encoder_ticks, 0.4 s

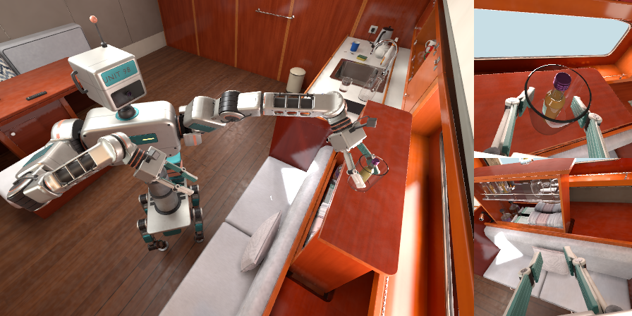R joints 104 1 -66 91 -119 78 4, 466 237 204, 27 74 -62, 94 -34 0, 44. L joints 140 20 108 52 -88 -68 145, 613 821 277, 74 32 -59, 40 -92 0, 80. Torso joints 375. Camera 914 286 842, -63 17 -76, 23 97 3
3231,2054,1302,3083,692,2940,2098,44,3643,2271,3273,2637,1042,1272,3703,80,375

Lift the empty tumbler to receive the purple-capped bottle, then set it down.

3231,2055,1302,3086,691,2940,2099,44,3629,2280,3293,2650,1044,1300,3670,68,375
